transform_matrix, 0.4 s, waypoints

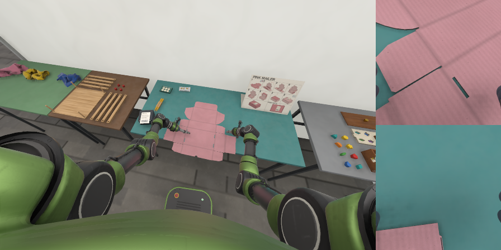R 636 -320 849, 43 -26 -87, -14 -97 22, 126, tips 0 -75 146, 12 74 147, -12 74 147. L 637 124 840, 48 -48 -74, -68 -73 4, 126, tips 0 75 146, 12 -74 147, -12 -74 146. Base. Camera 104 9 1748, 52 7 -85, 14 -99 0
right matrix: 0.891 -0.141 0.431 0.636 -0.029 -0.966 -0.256 -0.320 0.453 0.215 -0.865 0.849; gripper: 0.126; thumb: 0.000 -0.075 0.146; index: 0.012 0.074 0.147; middle: -0.012 0.074 0.147
left matrix: 0.554 -0.683 0.477 0.637 -0.486 -0.730 -0.482 0.124 0.677 0.035 -0.735 0.840; gripper: 0.126; thumb: 0.000 0.075 0.146; index: 0.012 -0.074 0.147; middle: -0.012 -0.074 0.146
base: 0.000 0.000 0.000

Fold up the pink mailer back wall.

right matrix: 0.885 -0.140 0.445 0.636 -0.026 -0.967 -0.252 -0.320 0.466 0.212 -0.859 0.847
left matrix: 0.558 -0.683 0.472 0.636 -0.487 -0.730 -0.480 0.125 0.672 0.038 -0.740 0.840
